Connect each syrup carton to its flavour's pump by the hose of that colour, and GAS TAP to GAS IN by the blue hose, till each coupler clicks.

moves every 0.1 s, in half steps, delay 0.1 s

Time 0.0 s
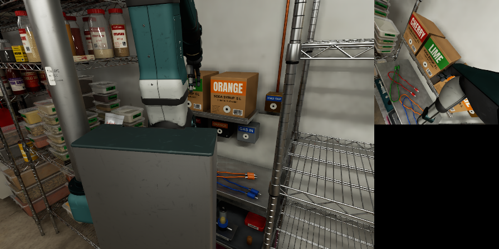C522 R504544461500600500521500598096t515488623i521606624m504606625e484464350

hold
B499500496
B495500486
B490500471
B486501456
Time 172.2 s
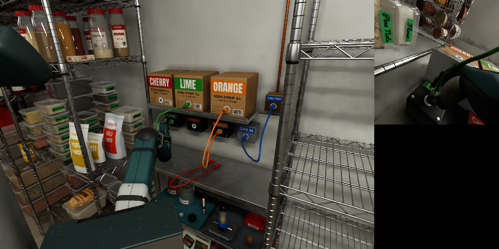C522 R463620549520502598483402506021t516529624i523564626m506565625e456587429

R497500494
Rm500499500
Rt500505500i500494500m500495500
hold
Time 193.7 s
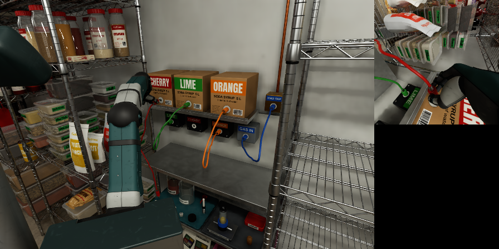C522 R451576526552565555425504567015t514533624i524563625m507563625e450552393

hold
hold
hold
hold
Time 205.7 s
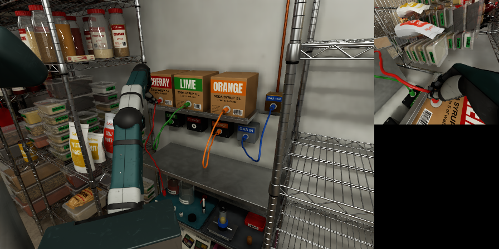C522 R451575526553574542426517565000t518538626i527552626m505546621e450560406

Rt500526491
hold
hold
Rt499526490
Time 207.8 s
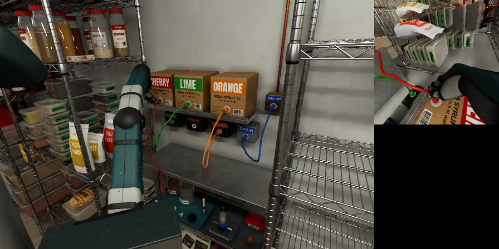C522 R451575527553574542426516565000t518538626i527552626m505546621e450561406

R518504517
hold
hold
hold
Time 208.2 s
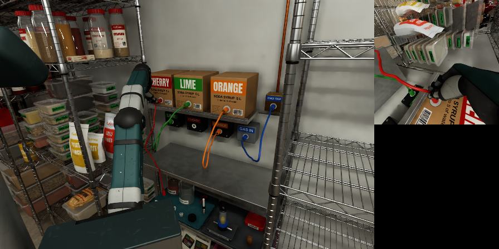C522 R451575527553573542426516565000t517538626i526552626m505546621e450561406

hold
R505504503501498498500
R499500495500498500500t500519493i496491497m501504501
R500500496t499503497i499505500m501514503
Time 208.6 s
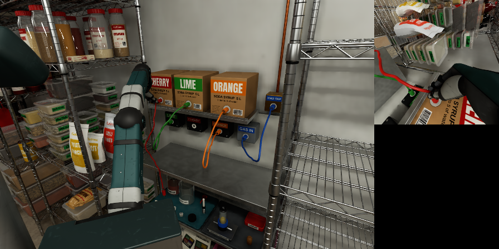C522 R451575527553573542426516565000t517538626i526552626m505546621e450560406

R503500499t498489498i498515499m501521503
Rt499485498i500517499m500519502
R502498501t499483500i498517498
R479476488500496500500t500491500i499510498m500505501
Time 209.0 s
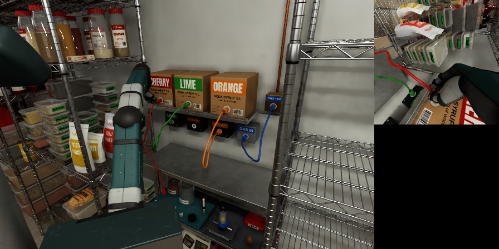C522 R451575526553574542426516565017t515532624i525562626m506565624e450559404

R458456473500494500500t500497500i499502500
R435474461499492502500
R419508457499492506500
R418542454498492508500
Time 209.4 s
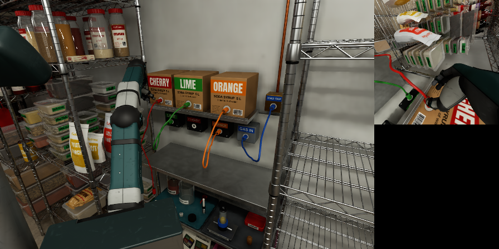C522 R444569522551574544423516562032t515523624i524571625m506570625e447557401

R430562454498494508500t500495500i500505500m500506500
R447580457498498508500t500493500i500507500m500508500
R460592458498500508500i500507500
R467598457498502508500
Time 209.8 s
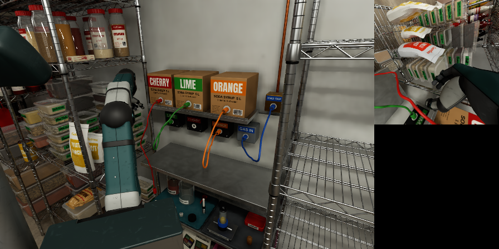C522 R429584512545577545420512559042t515519624i524575626m506576625e445549386

R470598457496502507500
R472598460495502509500
R477600463497504510500
R486604469498506508500
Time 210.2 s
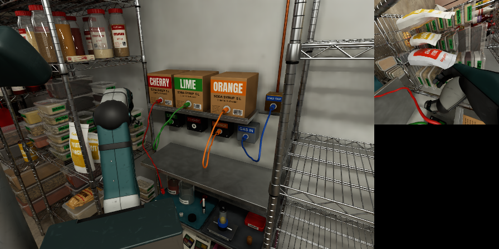C522 R424602504541580543420509559046t515516624i524578626m506578625e445547381

R496606475498506508500
R503608479496508507500
R507608481495510509500
R507606481497510510500
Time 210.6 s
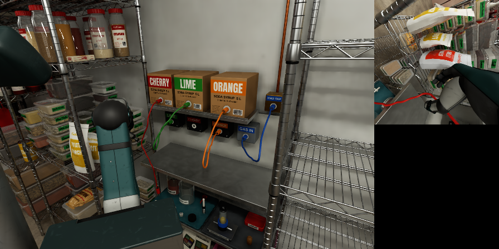C522 R423626498538584539423505564046t515516624i524578626m506578625e445547382

R508606482498510508500
R512608484498510508500
R515608486497510505500
R522606490498508503500
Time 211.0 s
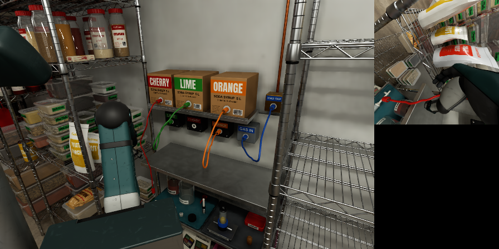C522 R425649494536587535428502569046t515516624i524578626m506578625e444550389

R527604493499508502500
R531604495501508503500
R531602495501508503500
R526594495499508502500
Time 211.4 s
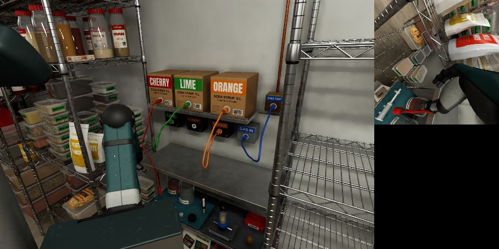C522 R430667493536587532431501573046t515516624i524578626m506578625e443555398

R524576495499506502500
R515544498
R505516499
R500502500500500500500
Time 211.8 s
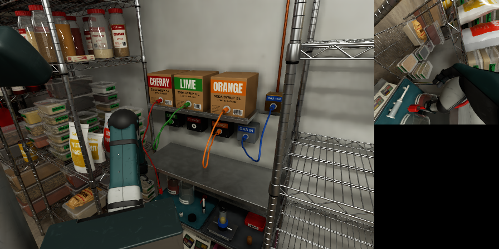C522 R434683492537588530435501576046t515516624i524578626m506578625e444562408

R500500500
hold
hold
hold
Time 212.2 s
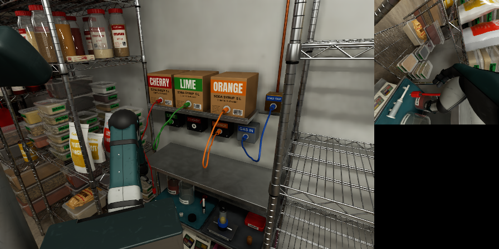C522 R434683492537588530435501576046t515516624i524578626m506578625e444562408

hold
hold
hold
hold
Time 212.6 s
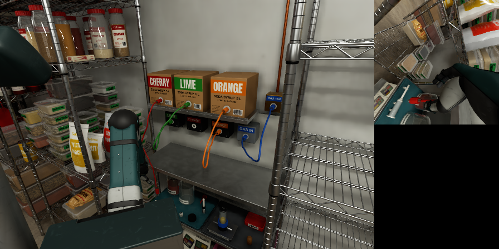C522 R434683492537588530435501576046t515516624i524578626m506578625e444562408

hold
hold
hold
hold
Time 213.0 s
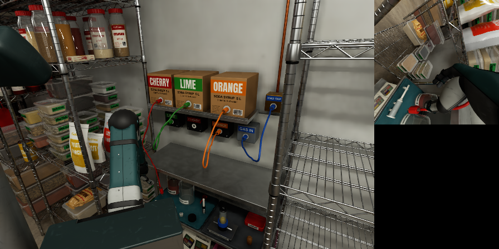C522 R434683492537588530435501576046t515516624i524578626m506578625e444562408

hold
hold
hold
hold
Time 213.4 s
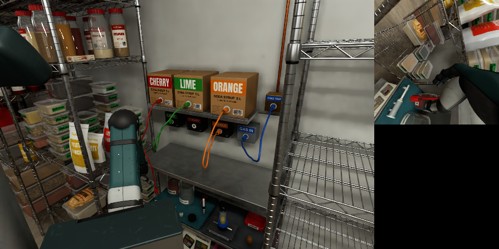C522 R434683492537588530435501576046t515516624i524578626m506578625e444562408

hold
hold
hold
hold
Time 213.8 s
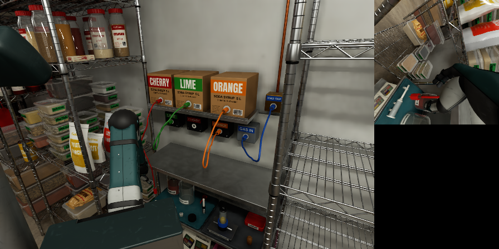C522 R434683492537588530435501576046t515516624i524578626m506578625e444562408

hold
hold
hold
hold
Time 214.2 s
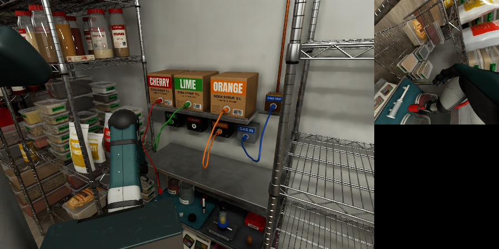C522 R434683492537588530435501576046t515516624i524578626m506578625e444562408

hold
hold
hold
hold
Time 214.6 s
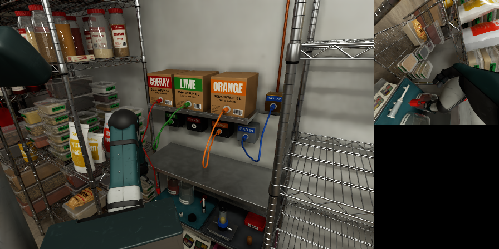C522 R434683492537588530435501576046t515516624i524578626m506578625e444562408

hold
hold
hold
hold
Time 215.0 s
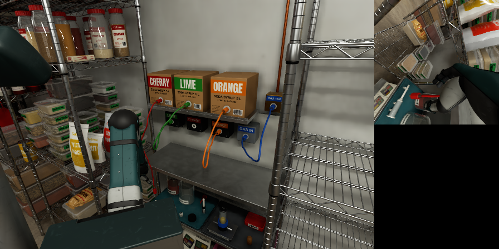C522 R434683492537588530435501576046t515516624i524578626m506578625e444562408

hold
hold
hold
hold
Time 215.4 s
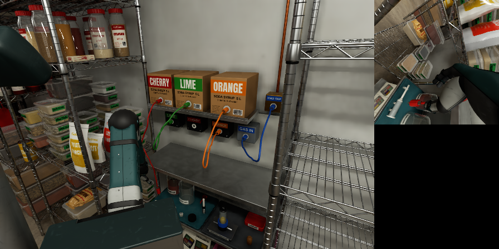C522 R434683492537588530435501576046t515516624i524578626m506578625e444562408

hold
hold
hold
hold
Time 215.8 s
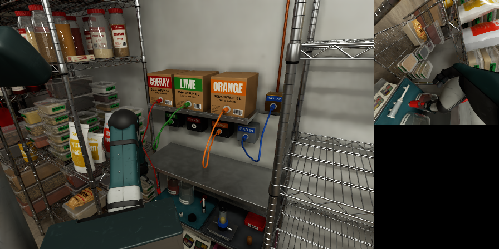C522 R434683492537588530435501576046t515516624i524578626m506578625e444562408

hold
hold
hold
hold
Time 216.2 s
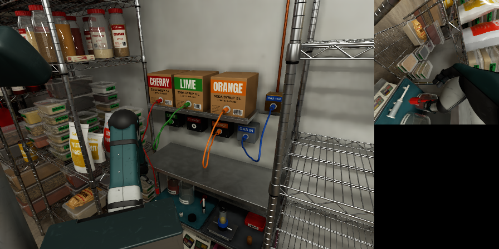C522 R434683492537588530435501576046t515516624i524578626m506578625e444562408

R498528492502496497500
R495556485504490493500
R493580480506486490500
R496586484507484488500
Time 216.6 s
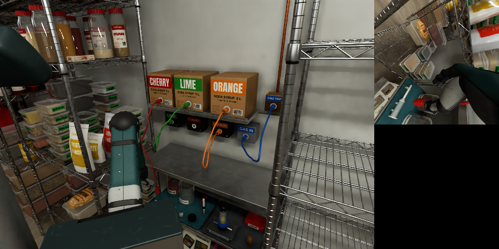C522 R434691490538586533432502573046t515516624i524578626m506578625e443565411

R510582503506490490500
R523570528504498493500t500501500i500499500
R536546545502506497500t500506499i500497499m500497499
R540524547501508498500t500506500i500495500m500495500
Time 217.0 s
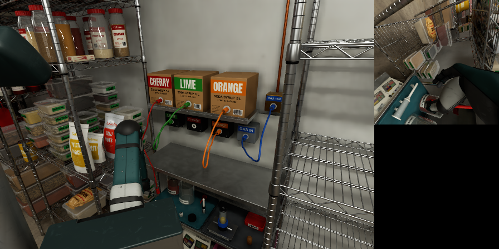C522 R437706493542582538428504569046t515517624i524577626m506578625e442576421

R538508541500508500500i500495500m500495500
R531502530500508500500i500496500m500496500
R519500516i500499500m500499500
R506500506t501508499i499496499m500496499
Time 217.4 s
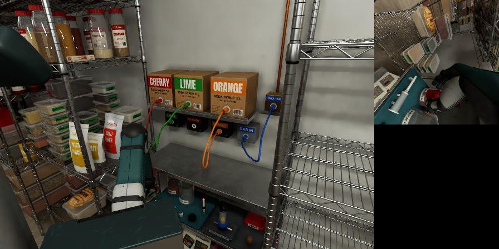C522 R444708500544582536432504573035t515522624i524572625m506572625e446582425

Rt500502500i500499500m500499500
Rt501507499i500496499m500496499
Rt500502501i500497501m500496501
hold
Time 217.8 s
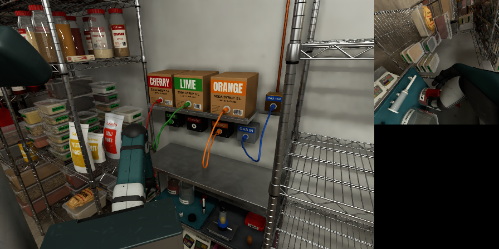C522 R444708501544582536432504573027t516527624i524569625m506570625e446582425

Rt499502501i500497501m500496501
Rt499504500i500494500m500495500
Rt500505500i500493500m500494500
Rt500505500i500493500m500494500
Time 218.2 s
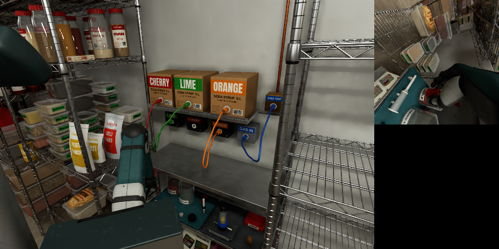C522 R444708501544582536432504573019t515530625i524564626m506564626e446582425

Rt500500499i500493499m500500499
Rt500500499i500493499
Rt500509498i499497499m500495498
Rt501517496i499496498m500491498
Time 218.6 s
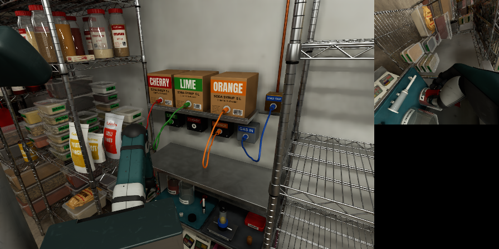C522 R444708501544582536432504573016t515529625i524558626m506563625e446582425

Rt502515497i499497499m500493499
Rt502514496i499495498m499493497
Rt501514496i499494498m499491497
Rm499491496
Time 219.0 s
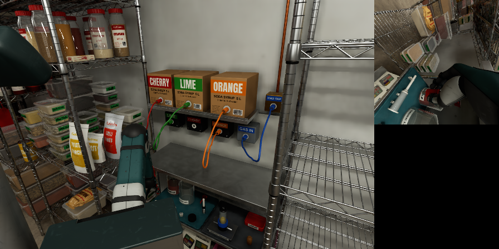C522 R444708501544582536432504573014t516532625i524559626m506563626e446582425

hold
hold
R486476473506492497500t501517494i498493497m500491496
R475452448516486493500t501518494m500490496
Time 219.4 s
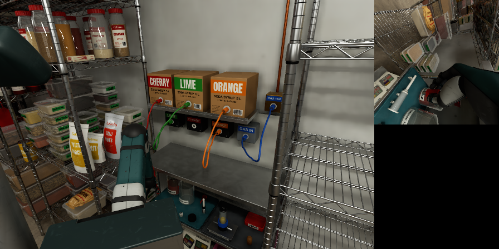C522 R444708500544582536432504573014t516532625i524559625m506562626e446582425

R480430439525484489500
R496426449530484488500t501520493i499492497m499489495
R507424460532486484500t501522492i499491497m499488495
R518424466535488481500
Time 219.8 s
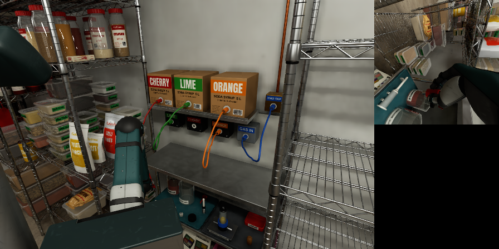C522 R441692489545568558423496564013t516532625i524559625m506562626e444570416

R527424474536492479500i498491497
R534428478534494478500m500487494
R539430481533496475500
R543434486532498473500
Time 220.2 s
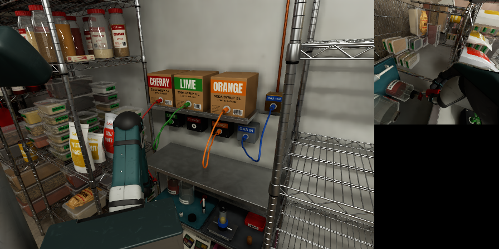C522 R447676484550545574420494559013t516532625i524558625m506562626e446564410

R549436492531500472500
R553440497529504471500
R558444500528506468500
R561448503527508467500
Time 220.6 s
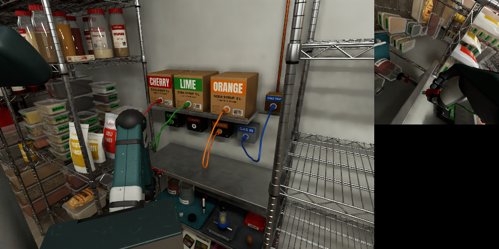C522 R457662483558518579420498560013t516532625i524558625m507562626e450562408

R566452511524512468500
R573452518521514468500
R583456528520518470500
R593458539518520469500
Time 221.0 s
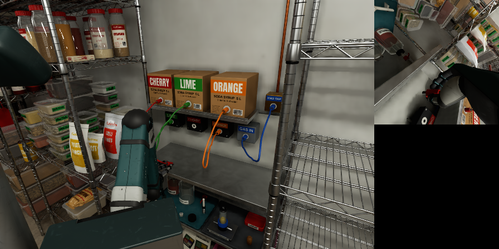C522 R469653486565495575425506566013t516532625i524558625m507562626e454563409

R597460544517520471500
R599460545516520472500
R598456546519520476500
R597454548521520480500
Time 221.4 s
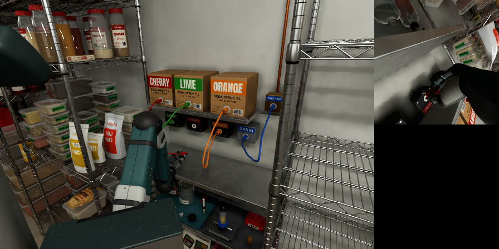C522 R489643494572472563437511577013t516532625i524558625m507562626e462566411

R592448550524516486500
R583444549529512494500
R562446544533504503500
R543452537536498510500
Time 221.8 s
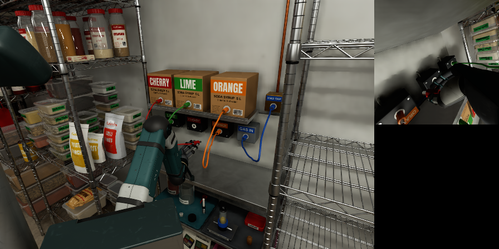C522 R507631504575456549446501584013t516532625i524558625m507562626e469571415

R522462534536490514500
R508470530534486518500
R495476532531482518500
R488482532528478519500i498492497m499486493
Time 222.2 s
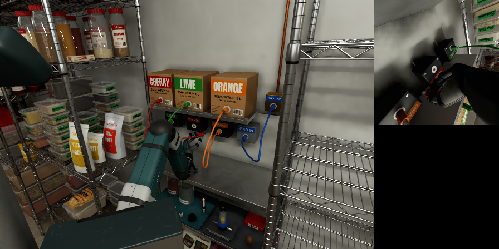C522 R511624510577453543441475577013t516532625i524558625m507562626e472576418

R480488534527476521500
R473490533525474520500
R467490532524474519500
R463492531521472519500
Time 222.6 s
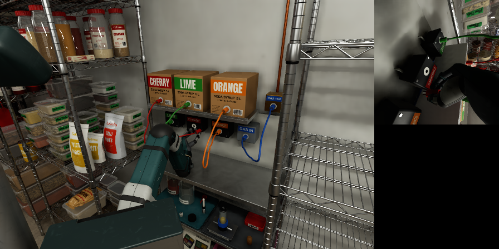C522 R508621517576455547435453560013t516532625i524558625m506562625e472582423

R461494530517472519500
R459498529512474519500
R464498525510478515500
R473500519506484510500
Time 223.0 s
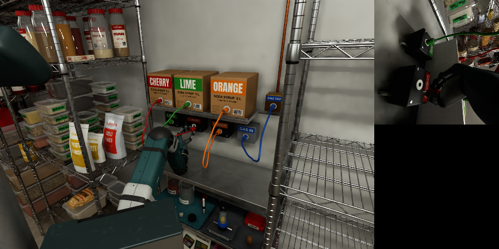C522 R500620524572459556433438541013t516532625i524558625m506562625e470586426

R484500511503490506500
R492500505501496503500
R497500501
hold
hold
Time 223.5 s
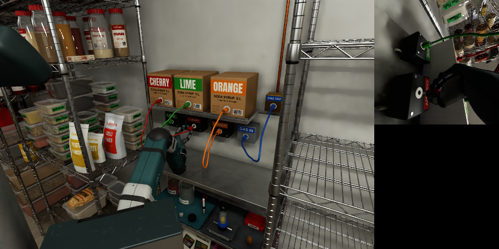C522 R497621526570461560433435536013t516532625i524558625m506562625e468588427

Rt500522492
R501498503496500500500
R501498505487502499500
R502500508482504499500
R504502509488502500500
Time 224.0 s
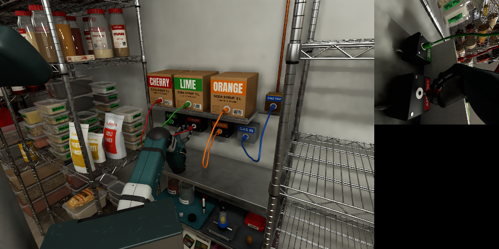C522 R497621526571463561434436539013t515532625i524558625m506562625e468586426

R506500510
R507500509i499493498m499486493
R505500508
R505500508
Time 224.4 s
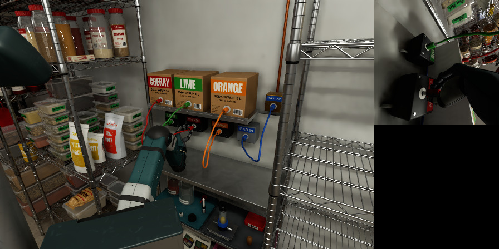C522 R498621528571466561434438543013t515532625i524558625m506562625e468585426

R505498508
R505498508
R500500500
hold
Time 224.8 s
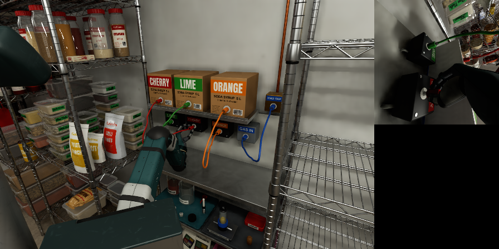C522 R499621529571466561434438543013t514532624i524558625m506562625e468586426

hold
hold
hold
hold
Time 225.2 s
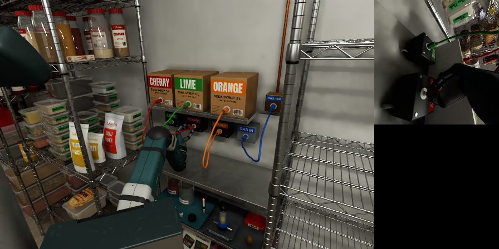C522 R499621529571467561434438543013t514532624i524558625m506562625e468586426

R502498501t503523492m500484493
R502498504499500502500t503524491i498492497m500484492
R504498505
R504502505
R504504505
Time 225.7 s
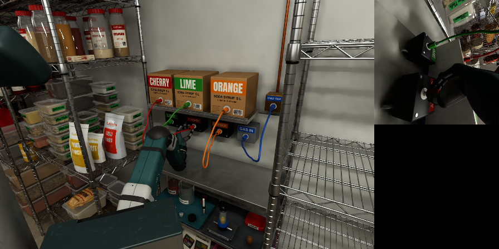C522 R499620530572467562434438543013t515532625i524558625m507562625e468585426

R503502506
hold
hold
hold
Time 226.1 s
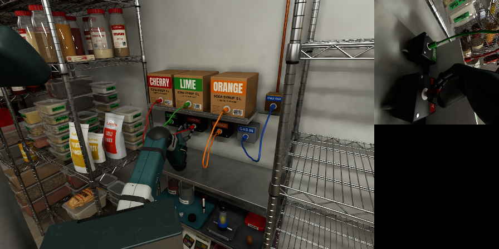C522 R499621530572467562434438543013t515532625i523557625m507562624e468586426

R505500508t504532486i498489496m498482491
R507498509t504534485m498481490
R510500511i498488496
R510500511502500501500
